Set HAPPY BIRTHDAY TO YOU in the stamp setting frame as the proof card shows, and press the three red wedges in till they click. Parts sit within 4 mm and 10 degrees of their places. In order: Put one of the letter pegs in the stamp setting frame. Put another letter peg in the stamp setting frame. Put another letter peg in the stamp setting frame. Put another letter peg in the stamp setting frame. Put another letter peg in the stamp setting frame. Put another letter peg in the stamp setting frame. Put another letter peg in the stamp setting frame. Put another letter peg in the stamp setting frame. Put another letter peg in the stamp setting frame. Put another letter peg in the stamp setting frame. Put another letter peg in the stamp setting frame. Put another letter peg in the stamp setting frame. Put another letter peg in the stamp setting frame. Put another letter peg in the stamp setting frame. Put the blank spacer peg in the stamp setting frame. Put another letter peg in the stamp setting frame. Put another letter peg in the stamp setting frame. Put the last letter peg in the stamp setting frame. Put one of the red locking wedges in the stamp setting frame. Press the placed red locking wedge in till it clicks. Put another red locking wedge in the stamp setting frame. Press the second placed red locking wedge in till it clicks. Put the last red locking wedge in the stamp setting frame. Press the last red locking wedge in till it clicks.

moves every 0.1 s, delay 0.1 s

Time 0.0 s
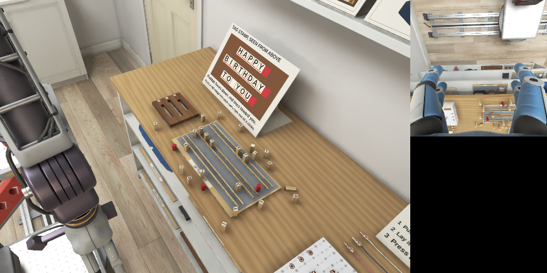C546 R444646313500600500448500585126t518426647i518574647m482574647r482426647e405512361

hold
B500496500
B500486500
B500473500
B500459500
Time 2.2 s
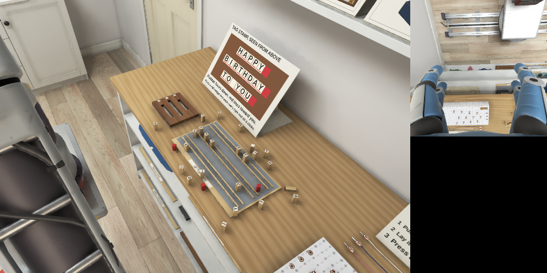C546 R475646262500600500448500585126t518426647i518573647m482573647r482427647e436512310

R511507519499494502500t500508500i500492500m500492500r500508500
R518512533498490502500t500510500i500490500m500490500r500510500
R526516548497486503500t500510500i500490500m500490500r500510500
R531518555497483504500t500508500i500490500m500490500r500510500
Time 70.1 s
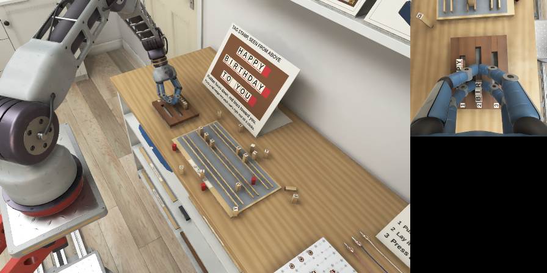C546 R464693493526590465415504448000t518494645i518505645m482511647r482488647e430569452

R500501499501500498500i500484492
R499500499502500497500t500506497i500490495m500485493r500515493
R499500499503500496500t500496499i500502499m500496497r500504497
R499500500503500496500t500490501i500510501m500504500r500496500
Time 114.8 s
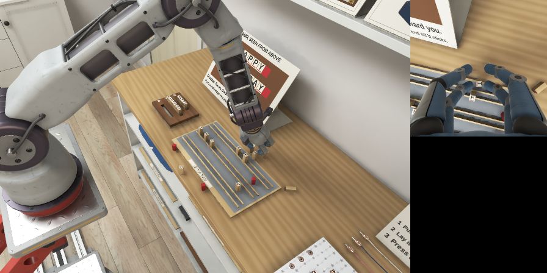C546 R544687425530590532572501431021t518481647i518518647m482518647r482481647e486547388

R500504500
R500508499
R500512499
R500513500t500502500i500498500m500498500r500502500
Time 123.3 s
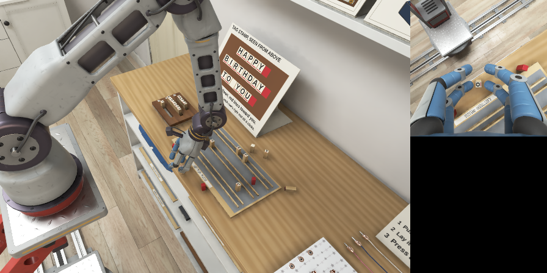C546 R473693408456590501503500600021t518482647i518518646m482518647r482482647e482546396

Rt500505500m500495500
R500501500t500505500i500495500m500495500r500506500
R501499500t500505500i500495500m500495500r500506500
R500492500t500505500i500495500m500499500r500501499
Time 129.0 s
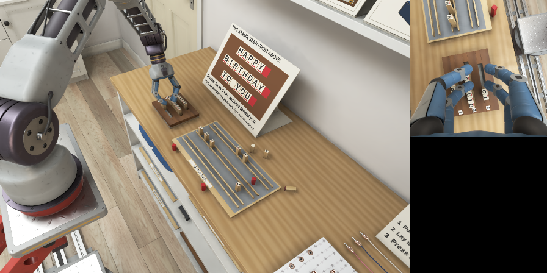C546 R465685480515590459404504474021t518482646i518519646m482518647r482482646e437559445

R552496464500546500500
R553496464500547501500
R553498465500546501500
R553499465500546501500
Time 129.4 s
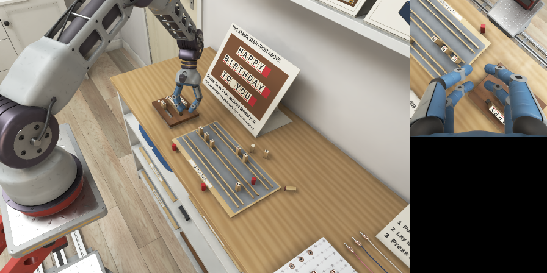C546 R485683466486590459408503538021t518481646i518519646m482518647r482482646e459562434

R553500466500546501500
R554501466501546501500
R554503466501546500500
R554504466501546500500
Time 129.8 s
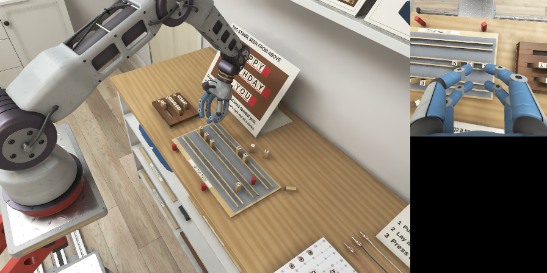C546 R507683452462590478451501587021t518481646i518519646m482518647r482482646e479566417

R555505467501546500500
R554505468501545500500
R548505472501540499500
R538504477500532499500
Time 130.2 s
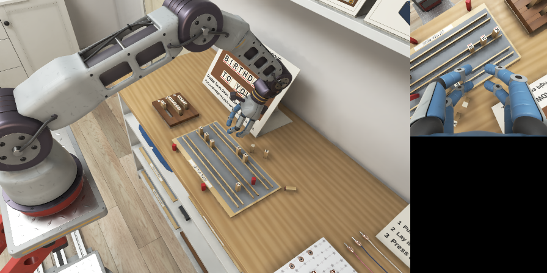C546 R529685439456590506515501599021t518481646i518519646m482518647r482482646e492571399

R524506486500520500500
R512507493500510500500
R504505498
hold
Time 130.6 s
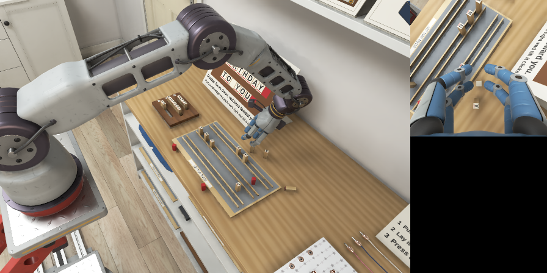C546 R538687434459590517540501592021t518481646i518519646m482518647r482482646e495574394

hold
hold
R499508501
R499515501500501500500
R499519501
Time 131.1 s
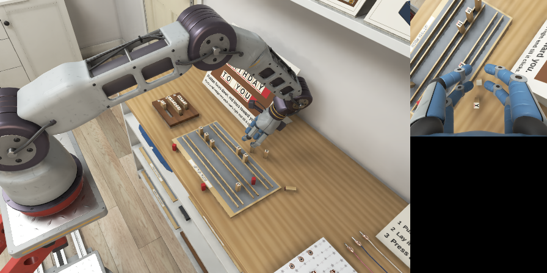C546 R538690434459590517540501592021t518481646i518519646m482518647r482482646e496576394

R500515500t500501500i500499500m500498500r500501500
R500510500t500505500i500496500m500495500r500504500
R501504500
Rt500505500i500496500m500495500r500504500
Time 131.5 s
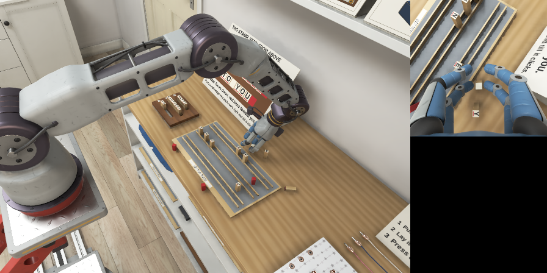C546 R538695434460590517541501591016t518484646i518517646m482515647r482484646e497579394

R500499500t500505500i500495500m500495500r500505500
R499492500t500505500m500495500
R499483500t500505500i500495500m500500499r500499500
R498474501t500505500i500495500m500500499r500499499
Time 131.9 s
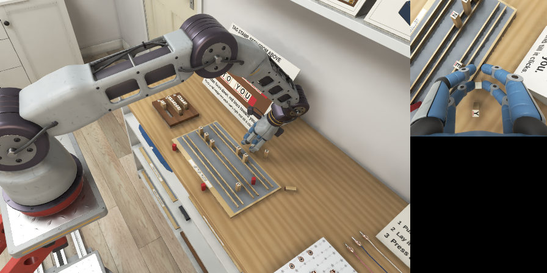C546 R538693434460590517541501591005t518490646i518512646m482512647r482486647e496576394

R494471504500501500500t500505500i500495500
R483474512500503500500i500495500
R471481520500506500500t500501499i500498499m500497499r500503499
R458488527500509500500t500505497i500492496m500491497r500509497
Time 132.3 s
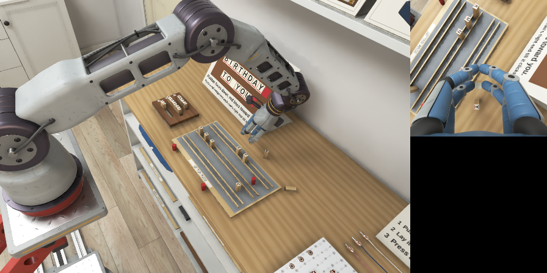C546 R533682438460590519543500590000t518494647i518508647m482513647r482485646e491564396

R450492532500510500500t500510494i500485492m500484493r500516494
R446495535500511500500t500513493i500482490m500481491r500519491
R446496535500511500500t500512494r500519492
R447497534500511500500
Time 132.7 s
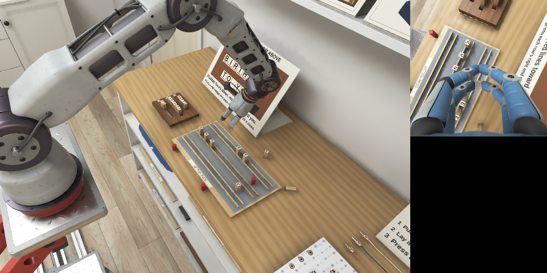C546 R513679451464590524556500583000t518496645i518506646m482511646r482487646e480552404

R447498534501511500500r500518492
R447499535501511500500
R446500535500511501500
R446502535500511501500
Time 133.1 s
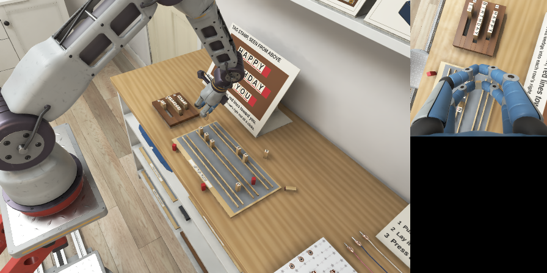C546 R491679466469590530569500573000t518496645i518506646m482511646r482487646e468545413

R447503534501511500500
R447504534501511500500
R448505533500511500500
R454504529500510500500
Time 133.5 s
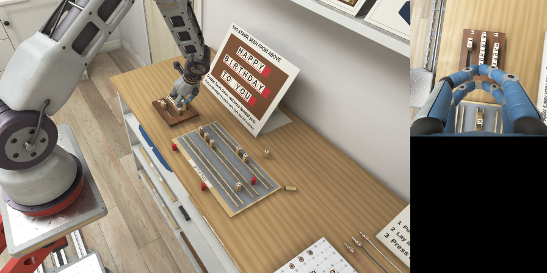C546 R469680481473590535580500561000t518496645i518506646m482511646r482487646e455542424

R463504523500508500500
R477505515501505500500
R488508508
R496513502
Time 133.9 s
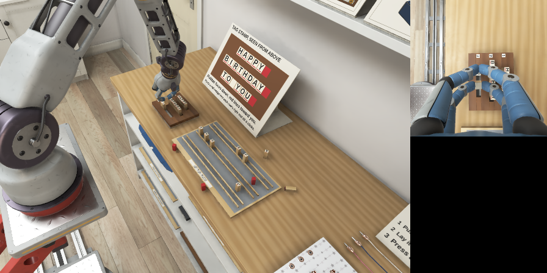C546 R455682489477590537585500552000t518496645i518506646m482511646r482487646e448543429

R499517501
R500515500
R501509500
hold
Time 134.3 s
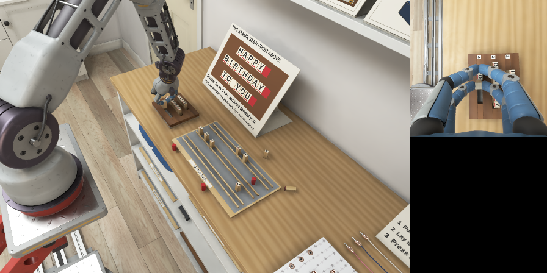C546 R455688490477590537585500552000t518496645i518506646m482511646r482487646e449547432

hold
hold
hold
R500501502500501500500
R500501503
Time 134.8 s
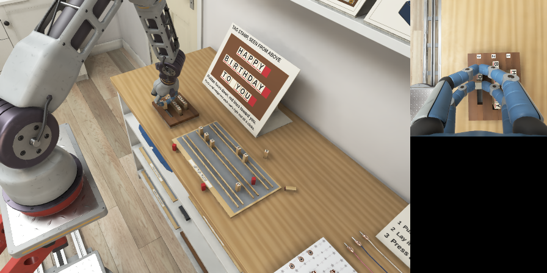C546 R455689490477590537585500552000t518496645i518506646m482511646r482487646e449547432

R500502502
R500502501
R500505500
R500507500
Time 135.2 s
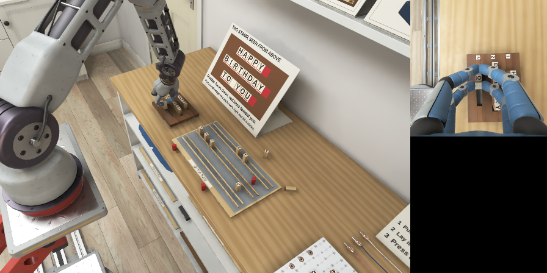C546 R455690491477590538586500552000t518496645i518506646m482511646r482487646e449548433

R499508500501500499500
R498507501502500497500
R497506501
R499504500501500498500
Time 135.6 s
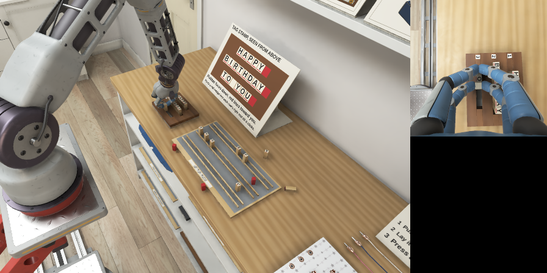C546 R455693491480590539586497552000t518496645i518506646m482511646r482487646e449550434

hold
hold
hold
R499500500501500499500
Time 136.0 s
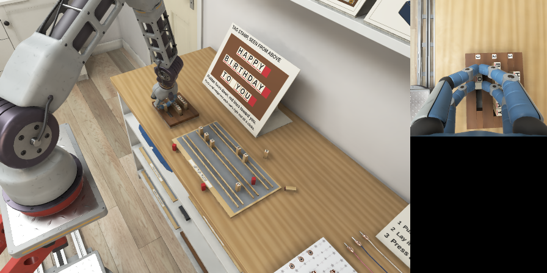C546 R455693491481590540586496552000t518496645i518506646m482511646r482487646e449550434

R499500500502500497500t500506496i500488494m500487494r500514494
R499499500502500496500t500497499i500500498m500496498r500504498
R499499500502500496500t500489501i500509501m500504501r500497501
R499499500502500497500t500489502i500510502m500505501r500496501
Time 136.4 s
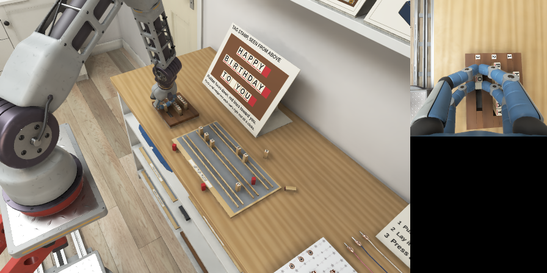C546 R454693491484590542585491551000t518493645i518507645m482512646r482487646e447549434

R499497500t500495502i500506502m500502501r500500501
R500490500498500503500t500496500i500505500m500504500r500497500
R502483500496500506500t500497500i500504500m500504500r500497500
R505483499497500505500i500504500
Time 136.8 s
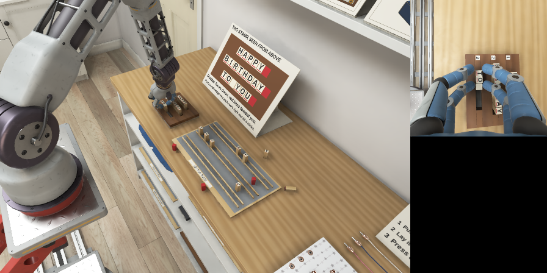C546 R454690491483590541585492552015t518484647i518515646m482516647r482484646e447547433

R508487496498499502500t500498500m500502500
R518492489499497501500
R530494481500495501500
R542496473500492501500
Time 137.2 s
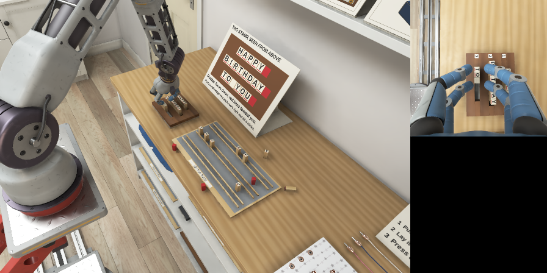C546 R459685488479590539584496554021t518482647i518518647m482519647r482482647e452544428

R550496467500491500500
R554497465499491500500
R554497465499490501500
R554497465499490501500
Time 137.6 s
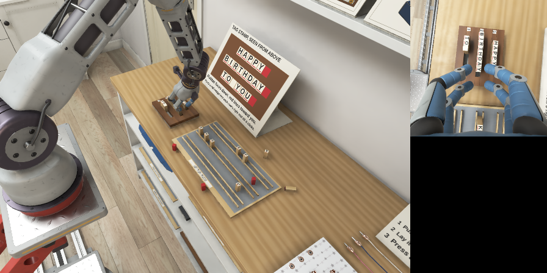C546 R480684474474590535577497564021t518481647i518518647m482519647r482482647e466546417

R555498464499491500500
R554499465499491500500
R554500465499490501500
R554501465499490501500
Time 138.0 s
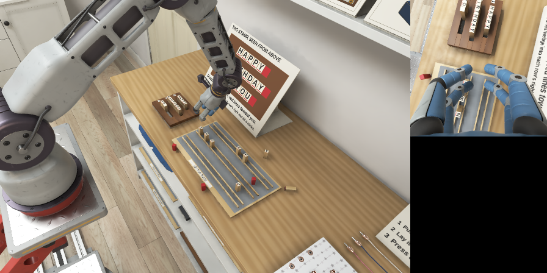C546 R502683459469590531567498574021t518481647i518518647m482519647r482482647e479551406

R555502465499490500500
R554503465499491500500
R554504465499491500500
R554505465499491500500
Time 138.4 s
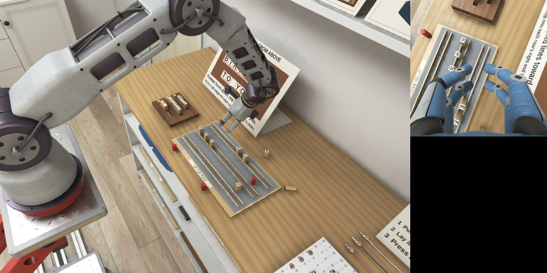C546 R525683444464590525556499583021t518481647i518518647m482519647r482482647e490562397

R553505466499491500500
R546505470500492500500
R537505476500493500500
R524506485
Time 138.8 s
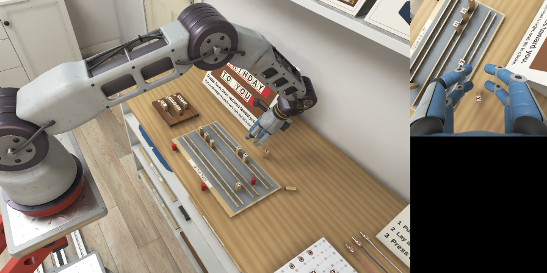C546 R545685430461590520545500589021t518481647i518518647m482519647r482482647e498577389

R512507493499498500500
hold
hold
hold
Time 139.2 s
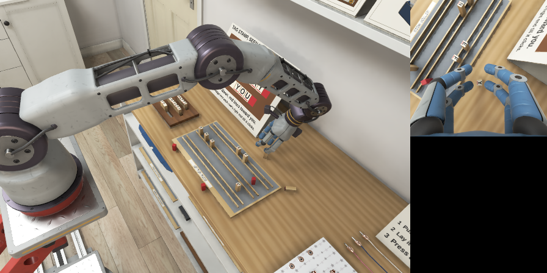C546 R550687427460590518542501591021t518481647i518518647m482519647r482482647e500582388

hold
R500508501
R501516501
R500519501
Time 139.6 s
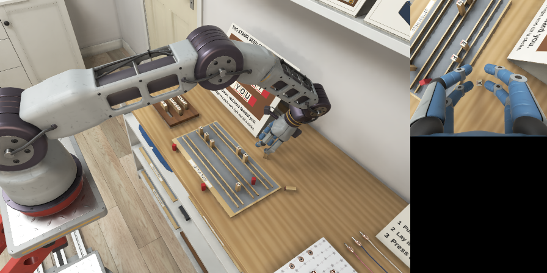C546 R550690427460590518542501591021t518481647i518518647m482519647r482482647e500584389

R500515500t500502500i500498500m500498500r500502500
R500509500t500505500i500495500m500495500r500505500
R500505500t500505500m500495500
Rt500505500i500495500m500495500r500505500
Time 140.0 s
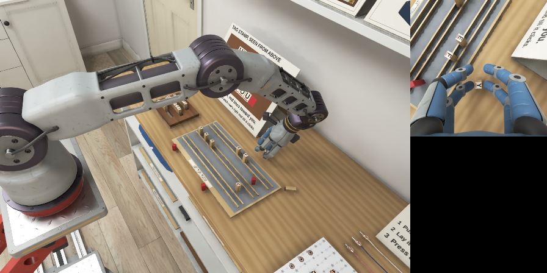C546 R550695427460590518542501591013t518486647i518515647m482515647r482485647e500588389

R500499500t500505500i500495500m500495500r500505500
R500492500t500505500i500495500m500494500r500505500
R500483500t500505500i500495500m500499500r500500499
R498475501500501500500t500505500i500495500m500500499r500500499
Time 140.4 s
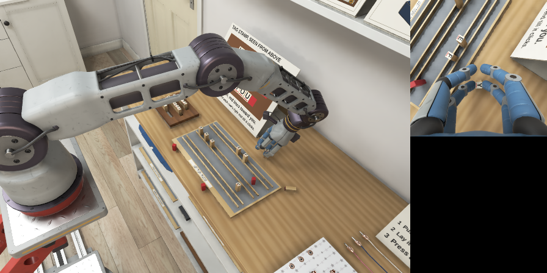C546 R550692428460590518542501591002t518492647i518509647m482513648r482487648e500585389

R493471504500502500500t500504500i500495500
R480474512500504500500t500502498i500497498m500492497r500507498
R467481521500506500500t500505497i500491495m500486495r500513496
R453488530500508500500t500510494i500484491m500480492r500519492
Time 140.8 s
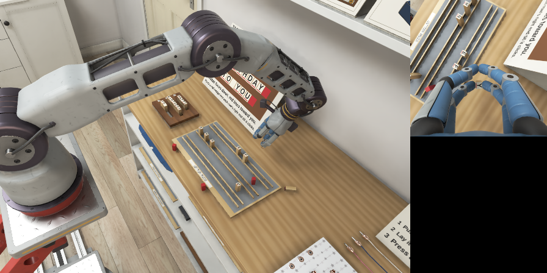C546 R542682432461590520548500588000t518494646i518507646m482512647r482487647e496570391

R445492535500509500500t500512494i500482491m500478490r500522490
R440494537500510500500i500483491
R440496537500511500500
R440497537500511500500
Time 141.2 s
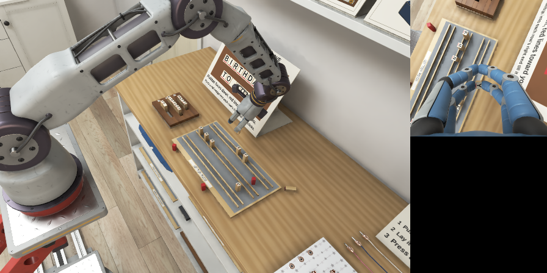C546 R519679448465590526560500580000t518495645i518505645m482511646r482488647e484554400

R440498538501510500500
R440499537501510500500
R440500537500511501500
R441502537500511501500
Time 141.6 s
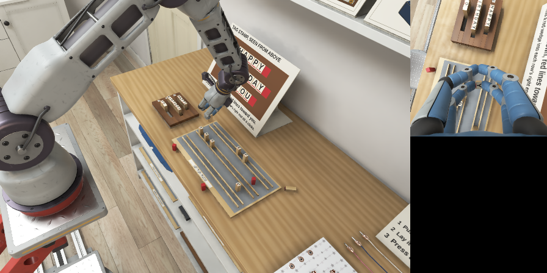C546 R494679463469590531571500570000t518495645i518505645m482511646r482488647e471545410

R441503538500510500500
R440504537501510500500
R441504536501510500500
R449504531500509500500
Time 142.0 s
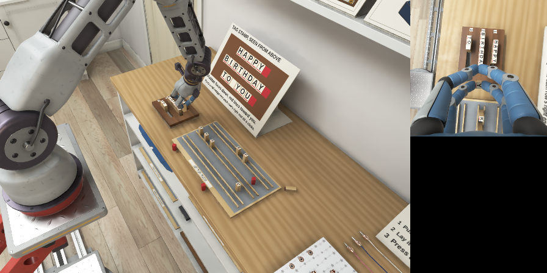C546 R469680479474590535581500559000t518495645i518505645m482511646r482488647e457542422

R459504526500508500500
R475506516
R487508508501502500500
R496513503
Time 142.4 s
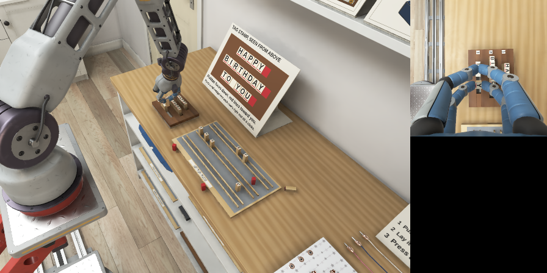C546 R457683487477590537585500552000t518495645i518505645m482511646r482488647e449542428

R498517501
R501515500
R501508500
R500503500
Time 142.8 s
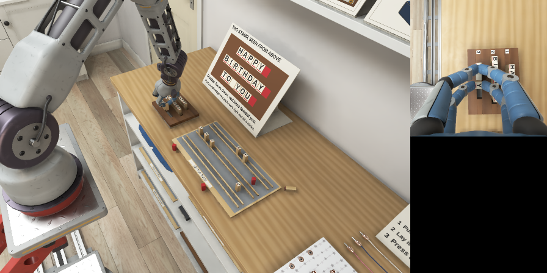C546 R457688487477590537585500552000t518495645i518505645m482511646r482488647e451546430

hold
hold
hold
R501501500499500501500
R501503500499499501500
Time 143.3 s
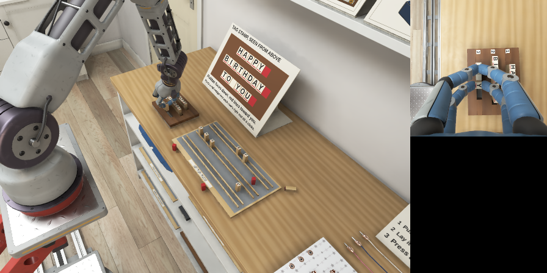C546 R457689487477590537585500552000t518495645i518505645m482511646r482488647e451547431

R501506500500499501500
R499507500
R498508501501500499500
R497507502502500497500
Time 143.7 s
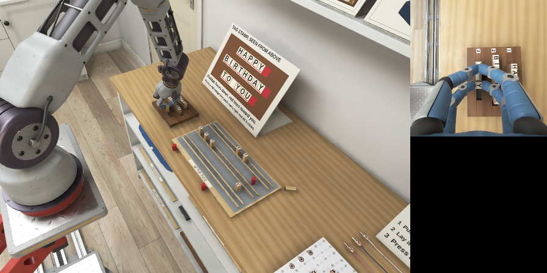C546 R457691487476590537585501553000t518495645i518505645m482511646r482488647e452549432

R498506501502500497500
R499504500
hold
R500501500
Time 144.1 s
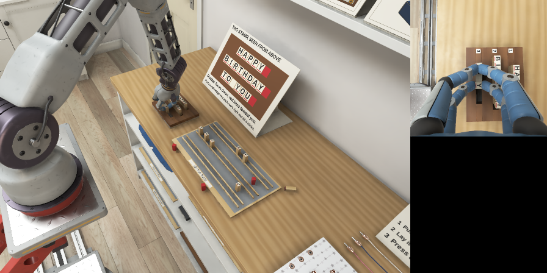C546 R456693488479590539585497553000t518495645i518505645m482511646r482488647e451550433

hold
hold
R499500500501500498500r500521490
R499500499502500497500t500506496i500490494m500485493r500515493
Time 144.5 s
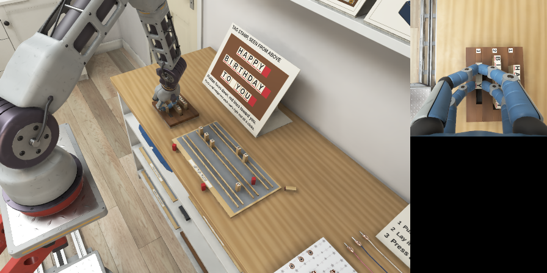C546 R456693488479590539585497553000t518495645i518505645m482511646r482488647e451550433

R499500499503500496500t500496500i500502499m500496498r500504498
R499500500503500496500t500490501i500510501m500504500r500497500
R499499500502500497500t500490502i500511502m500505500r500496500
R500497500t500496501i500505502m500502500r500499500
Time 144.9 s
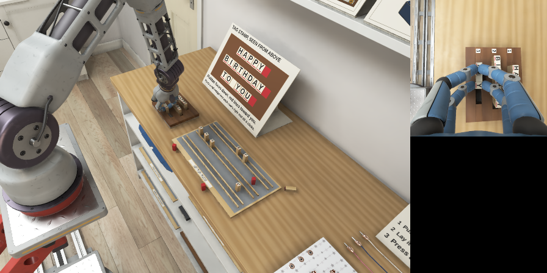C546 R456693488484589542584490553006t518488646i518510645m482513647r482486647e450549433

R501489501498500503500t500497500i500504501m500503500r500498500
R502483501496500506500t500496500i500504500m500504500r500497500
R504483499496500505500t500496500m500503500
R506487494498499502500
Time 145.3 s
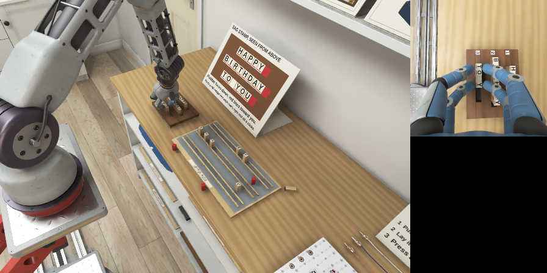C546 R457688488480590540585496553018t518483647i518517647m482517647r482483647e450545430

R516492486500496501500
R528495476500493501500
R539497466500491501500
R545496460500489500500
